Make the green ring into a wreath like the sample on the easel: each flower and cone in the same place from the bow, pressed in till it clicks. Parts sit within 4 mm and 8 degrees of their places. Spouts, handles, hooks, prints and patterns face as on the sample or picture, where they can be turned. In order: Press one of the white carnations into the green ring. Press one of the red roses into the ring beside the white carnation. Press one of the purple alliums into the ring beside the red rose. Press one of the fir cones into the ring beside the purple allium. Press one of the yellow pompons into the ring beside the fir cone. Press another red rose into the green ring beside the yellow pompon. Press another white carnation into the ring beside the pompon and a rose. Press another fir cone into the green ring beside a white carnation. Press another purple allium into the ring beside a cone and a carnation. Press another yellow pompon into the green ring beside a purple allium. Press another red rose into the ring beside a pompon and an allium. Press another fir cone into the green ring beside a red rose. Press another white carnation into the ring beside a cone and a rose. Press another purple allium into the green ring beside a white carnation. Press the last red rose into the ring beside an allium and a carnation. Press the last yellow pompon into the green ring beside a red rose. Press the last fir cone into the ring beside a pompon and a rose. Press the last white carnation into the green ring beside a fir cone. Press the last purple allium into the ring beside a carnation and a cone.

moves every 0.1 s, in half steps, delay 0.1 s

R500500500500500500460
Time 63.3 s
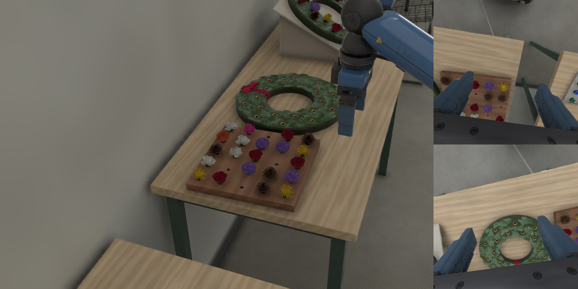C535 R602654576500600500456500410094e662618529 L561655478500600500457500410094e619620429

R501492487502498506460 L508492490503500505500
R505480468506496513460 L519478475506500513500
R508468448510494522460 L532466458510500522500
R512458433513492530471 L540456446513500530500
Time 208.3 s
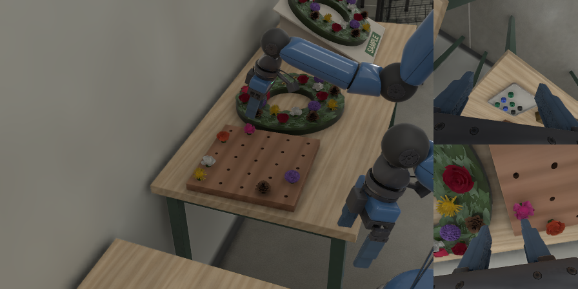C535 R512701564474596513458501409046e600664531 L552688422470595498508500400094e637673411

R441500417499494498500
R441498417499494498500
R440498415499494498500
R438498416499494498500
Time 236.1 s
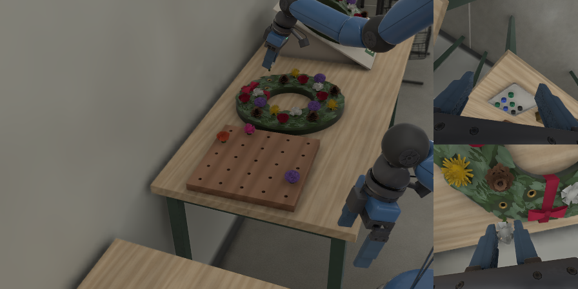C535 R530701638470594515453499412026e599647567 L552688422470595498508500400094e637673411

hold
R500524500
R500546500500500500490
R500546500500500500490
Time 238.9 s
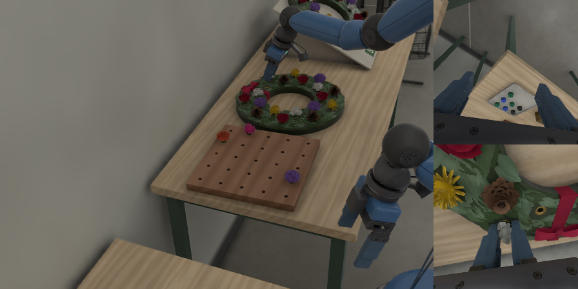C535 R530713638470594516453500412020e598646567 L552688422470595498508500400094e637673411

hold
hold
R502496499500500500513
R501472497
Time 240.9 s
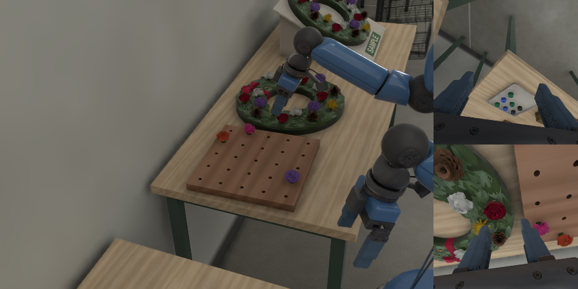C535 R531701564469594515458500409046e619671526 L552688422470595498508500400094e637673411

R501500392
R501500392
R502500394497498499500
R502502394497496499500
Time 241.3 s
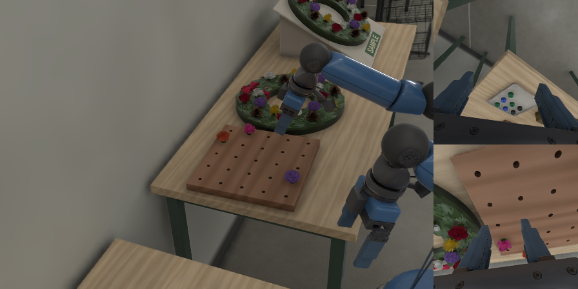C535 R532701541469594515459501409046e625672519 L552688422470595498508500400094e637673411

R502500394
R502500394
R502502396500496500500
R501510416
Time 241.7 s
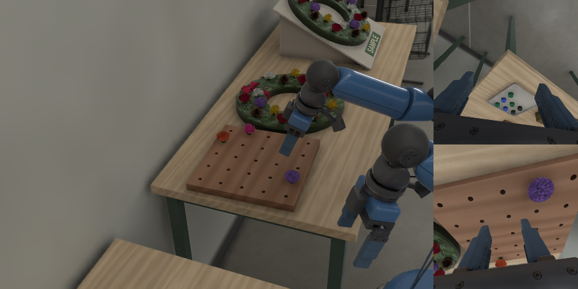C535 R532701517469594514460500408046e626672516 L552688422470595498508500400094e637673411

R500516441
R500512471
R500504493
R500500500
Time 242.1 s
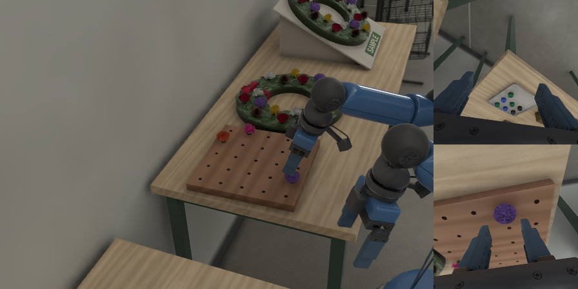C535 R533703503468594514462501408046e625672514 L552688422470595498508500400094e637673411

hold
R500504500
R500524500
R500544500
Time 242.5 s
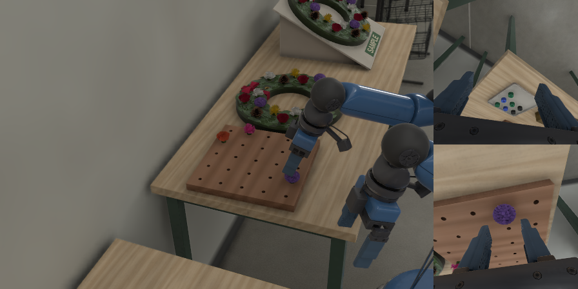C535 R532704503468594513462500407046e625672514 L552688422470595498508500400094e637673411

R501544502
R501532502
R500518500
hold
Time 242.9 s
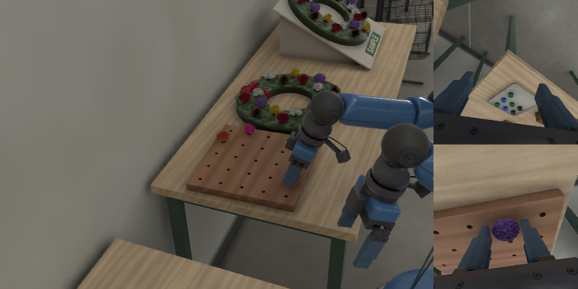C535 R532712504468594513462501407046e627673514 L552688422470595498508500400094e637673411

hold
R500498500500500500479
hold
hold
hold
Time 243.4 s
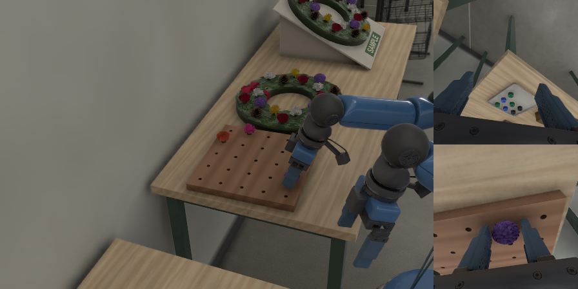C535 R532713503468594513462500408046e627673514 L552688422470595498508500400094e637673411

hold
hold
R503496501
R503472501
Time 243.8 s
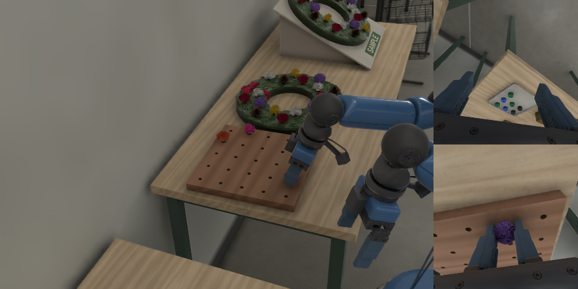C535 R532713503468594513462500408027e627673514 L552688422470595498508500400094e637673411

R499448506
R497434533498506501500
R497438566500512500500
R497460590500516500500
